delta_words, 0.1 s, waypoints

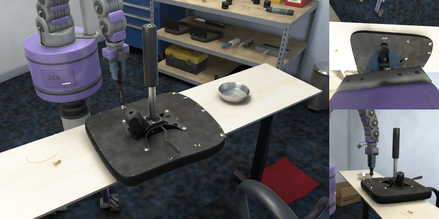R -192 603 1131, 1 100 0, 71 -1 71, 29. Base. Camera 826, -1 57 82, 100 1 0

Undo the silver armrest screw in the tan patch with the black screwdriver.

R right 2 cw 42 close 29 B500501500
